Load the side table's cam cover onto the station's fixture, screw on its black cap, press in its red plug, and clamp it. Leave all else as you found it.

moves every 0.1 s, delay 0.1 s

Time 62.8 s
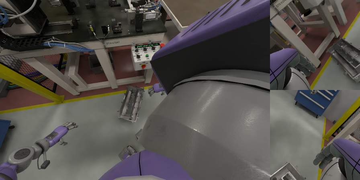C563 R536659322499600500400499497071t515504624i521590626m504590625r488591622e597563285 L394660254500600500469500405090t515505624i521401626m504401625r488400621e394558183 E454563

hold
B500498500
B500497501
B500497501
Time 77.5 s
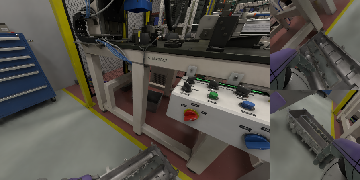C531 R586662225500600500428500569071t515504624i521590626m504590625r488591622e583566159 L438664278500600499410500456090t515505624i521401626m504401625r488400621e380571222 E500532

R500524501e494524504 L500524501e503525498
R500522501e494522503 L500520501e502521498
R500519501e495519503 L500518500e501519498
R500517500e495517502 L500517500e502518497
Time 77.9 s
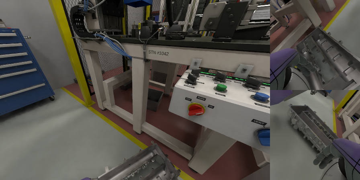C531 R586664223500600500428500569071t515504624i521590626m504590625r488591622e580569158 L438665276500600499410500456090t515505624i521401626m504401625r488400621e382574219 E500532

R500512499e495514501 L500513500e501514497
R500506499 Le501508497
hold
L500500500
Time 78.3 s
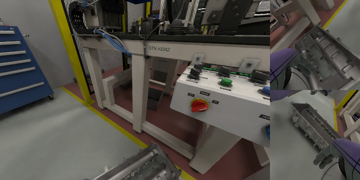C531 R586664222500600500428500569071t515504624i521590626m504590625r488591622e578570158 L438665275500600499410500456090t515505624i521401626m504401625r488400621e382576217 E500532

hold
hold
E500507
E500529
E500562
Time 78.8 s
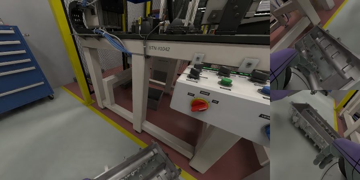C532 R586664222500600500428500569071t515504624i521590626m504590625r488591622e578570158 L438665275500600499410500456090t515505624i521401626m504401625r488400621e382575217 E500532

E500594
E500613
E500613
E500591
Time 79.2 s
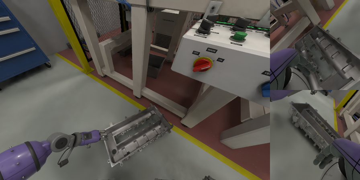C554 R586656226500600500428500569071t515504624i521590626m504590625r488591622e578562162 L438657280500600499410500456090t515505624i521401626m504401625r488400621e382568221 E500554

E500557
hold
hold
hold
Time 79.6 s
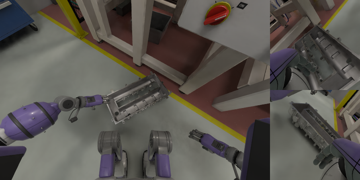C568 R586652230500600500428500569071t515504624i521590626m504590625r488591622e578558166 L438653284500600499410500456090t515505624i521401626m504401625r488400621e382564225 E500568

hold
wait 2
L505507501500501500500t500503500i500497500m500496500r500497500
L510515501500503500500t500504499i500496499m500495500r500495500
L513522502500504500500r500496500
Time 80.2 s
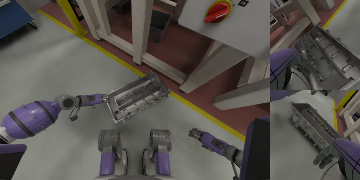C569 R586652230500600500428500569071t515504624i521590626m504590625r488591622e578558167 L439654284500600500410500457092t515507624i521400626m504400625r488400621e383565226 E500569

L515524502501505500500
L517527503501506500500i500499500
L518529503500506500500t500501500
L517531504500505500500
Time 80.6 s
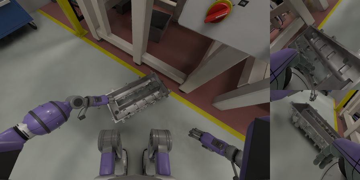C569 R586652230500600500428500569071t515504624i521590626m504590625r488591622e578558167 L445664285500600500407500463096t515509624i521396625m504396625r488396621e390573228 E500569

L514532503501504500500
L509532501500503501500
L504530500
L501527500
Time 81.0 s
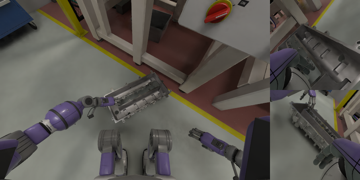C569 R586652230500600500428500569071t515504624i521590626m504590625r488591622e578558167 L451678286500600500405500469096t515510624i521396625m504396625r488396621e401582232 E500569

L500525501501500500500
L499520501
L500517499
L500514500
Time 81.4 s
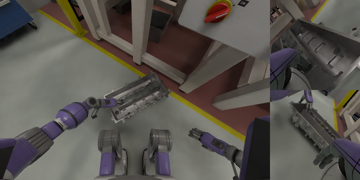C569 R586652230500600500428500569071t515504624i521590626m504590625r488591622e578558167 L452688287500600500405500470096t515510624i521396625m504396625r488396621e409587235 E500569

L499510501
L499506500
hold
hold
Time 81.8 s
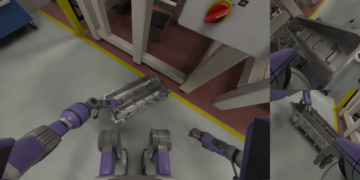C569 R586652230500600500428500569071t515504624i521590626m504590625r488591622e578558167 L452692287500600501405500470096t515510624i521396625m504396625r488396621e413589236 E500569

hold
Lt500493501m500505500r500505500
hold
Lm500505500r500505500
Lt500496500m500505500r500505500
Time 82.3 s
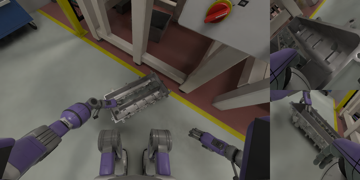C569 R586652230500600500428500569071t515504624i521590626m504590625r488591622e578558167 L452693287500600500405500469092t515504625i521395625m504400625r488400621e413589236 E500569

Lm500505500r500505500
Lt500497500m500505500r500505500
Lt500497500m500505500r500506500
Lt500497500m500505500r500505500
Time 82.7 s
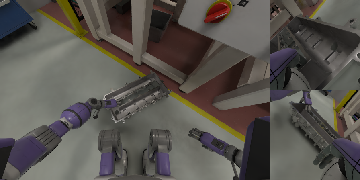C569 R586652230500600500428500569071t515504624i521590626m504590625r488591622e578558167 L452693287500600500405500469085t515500625i521395625m504406625r488406621e413589236 E500569

Lt500497500m500505500r500505500
Lt500497500m500505500r500505500
Lt500497500m500505500r500505500
Lt500497500m500505500r500505500
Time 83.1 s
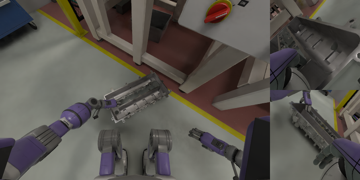C569 R586652230500600500428500569071t515504624i521590626m504590625r488591622e578558167 L452693287500600500405500469078t515497625i521395625m504412625r488412621e413589236 E500569

Lt500497500m500505500r500505500
Lt500497500m500505500r500505500
Lt500497500m500505500r500505500
Lt500493500i500506502m500502500r500494500
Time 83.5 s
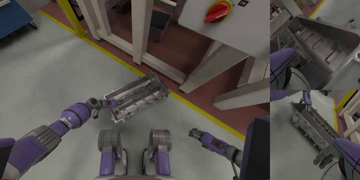C569 R586652230500600500428500569071t515504624i521590626m504590625r488591622e578558167 L452693287500600500405500469073t515494625i521395625m504418625r488419621e413589236 E500569

Lt501474497i500517504m500507498
Lt503457490i499528504m500513496
Lt503452487i499528503m500514496
Li500521502m500514497
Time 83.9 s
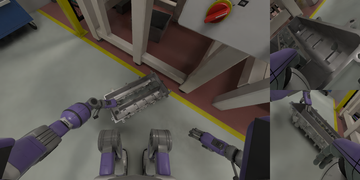C569 R586652230500600500428500569071t515504624i521590626m504590625r488591622e578558167 L452693287500600500405500469066t516492625i520404627m504419625r488413621e413589236 E500569

L499500499t503452487i500515502m501515497
L499498499t503452486
L499496499
L499495499
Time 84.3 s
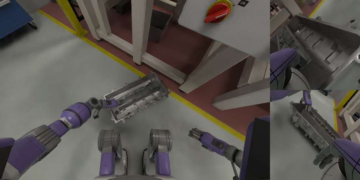C569 R586652230500600500428500569071t515504624i521590626m504590625r488591622e578558166 L452692287498600500405498469064t516492625i520405627m504420625r488413621e413589236 E500569

L499494499
hold
hold
hold
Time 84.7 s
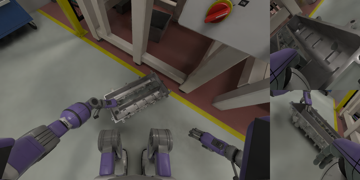C569 R586652230500600500428500569071t515504624i521590626m504590625r488591622e578558166 L452692286498600500405498469064t516491625i520405627m504419626r488413621e412589236 E500569

B500503501
Lt502453486m500514496 B501507503
Lt503454487i500523502 B503512505
B504516508
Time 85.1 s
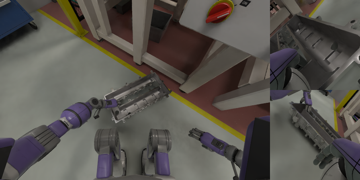C569 R586652230500600500428500569071t515504624i521590626m504590625r488591622e578558166 L452692286497600499405497469064t516491625i520405627m504419626r488413621e413589236 E500569

B505520510
B505524511
B506528512
Lt508454487i499518501 B506531514
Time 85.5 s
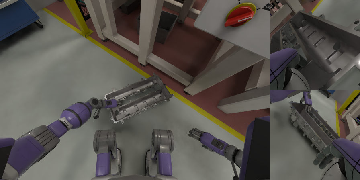C569 R586652230500600500428500569071t515504624i521590626m504590625r488591622e578558166 L452692286497600500405497470062t512491625i521408628m504418626r488413621e412589236 E500569

B507534516
Lt512454487m500516496 B507535517
B508537517
Lt514455487i498513501m499518496 B508539518
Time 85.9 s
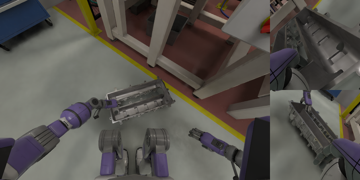C569 R586652230500600500428500569071t515504624i521590626m504590625r488591622e578558166 L452692286497600500404497471060t509489624i522412628m505416626r488413621e412589236 E500569

B509540518
Lt516455487i497514501m499520495 B508538518
Lt517456487r500506500 B508538517
B508537517
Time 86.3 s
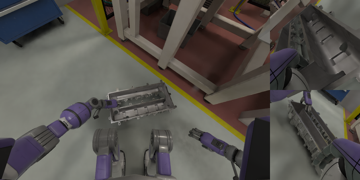C569 R586652230500600500428500569071t515504624i521590626m504590625r488591622e578558166 L452692286497600501404498472061t509488624i522410628m505415626r488412621e412589236 E500569

Lt518455487r499506500 B508535516
Lr499504500 B507533515
Lt519455486 B506530514
B505526512
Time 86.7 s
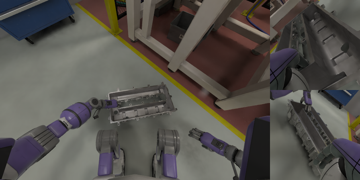C569 R586652230500600500428500569071t515504624i521590626m504590625r488591622e578558166 L452691286497600501404498473061t510489624i521411628m505415626r489413622e412589236 E500569

Lt520454486i497515501r498505500 B505522510
B504518508
B503514507
Lt520454486r498503500 B502509505
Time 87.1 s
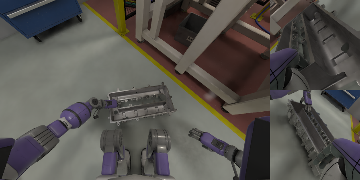C569 R586652230500600500428500570071t515504624i521590626m504590625r488591622e578558166 L453691286497600501404498474062t512489625i520409628m505416626r488413622e412589236 E500569

hold
hold
hold
hold
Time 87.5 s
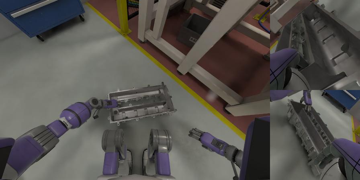C569 R586652230500600500428500569071t515504624i521590626m504590625r488591622e578558166 L452691286497600501404497474063t515490625i520409628m505416626r488413622e412588236 E500569

L500500500500500500500
hold
Lm499519495r498499500
Lt514453485r498496500
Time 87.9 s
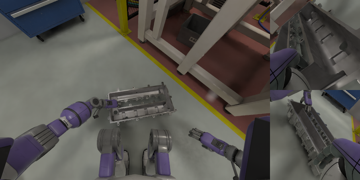C569 R586652230500600500428500569071t515504624i521590626m504590625r488591622e578558167 L452691286494600502403495477062t517490625i519410628m504416626r488415622e412588237 E500569

hold
L500500500500500500500i499515500r498499500
Lr498501499
hold
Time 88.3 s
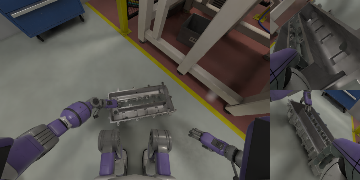C569 R586652230500600500428500569071t515504624i521590626m504590625r488591622e578558167 L452691286494600502403494478060t518490625i518412628m504416626r488414622e412588237 E500569

Lt511455486i500508501r499501500
hold
L500500500500500500500
Lt510455486i500512500r499499500
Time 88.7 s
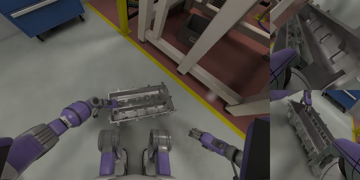C569 R586652230500600500428500569071t515504624i521590626m504590625r488591622e578558167 L452691286494600502402494479060t519489625i518412628m504416626r487414622e412588238 E500569

hold
hold
R495504508500497500500t500503500i500499500m500498500r500498500 Lt506464492i501507501m500516497r499500500
R491507514500494500500t500505500m500499500r500497500 Lt503486498i500503500m500506499r500501500
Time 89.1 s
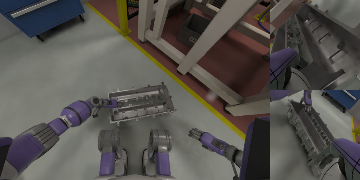C569 R586652230500600500428500569071t515504624i521590626m504590625r488591622e578558167 L452691286493600502402494481059t520488625i518414628m504415625r487414622e412588238 E500569

R493505512500495500500t501518500i500491500m500495500r500497500 Lt500501500i500500501m500500501r500499500
Rt500501500i500500499m500499500 Lt501501500i500499500m500499500
Ri500499500m500499500 Lt501501500i500499500m500498500r500497500
Ri500502500 Lt501500500m500497500r499496500
